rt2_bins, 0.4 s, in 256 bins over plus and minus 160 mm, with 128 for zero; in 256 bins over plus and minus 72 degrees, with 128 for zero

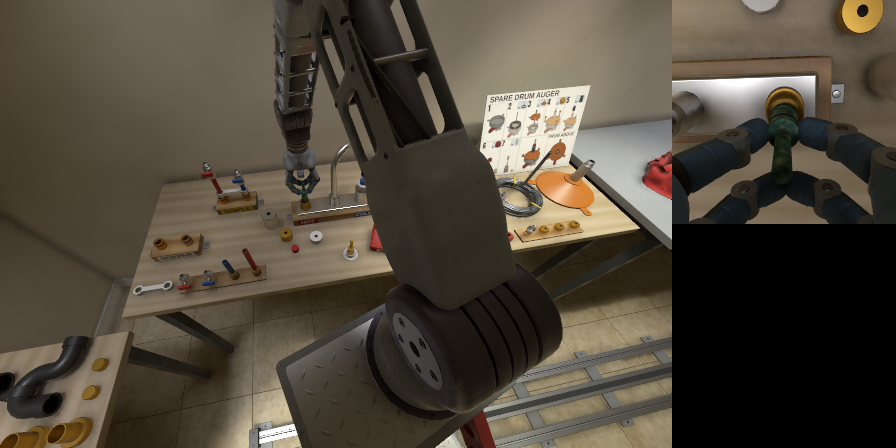R 767 -21 132, 0 0 -100, 31 95 0, 15, tips 19 -15 146, 18 15 146, -18 7 143, -18 -5 143. Base. Head -28 54. Camera 199 156 721, 53 -27 -81, -46 -89 0

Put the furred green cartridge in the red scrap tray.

0 80 129 136 128 128 128 255 128 128 128 128 128 128 128 128 128 128 128 128 128 128 128 128 128
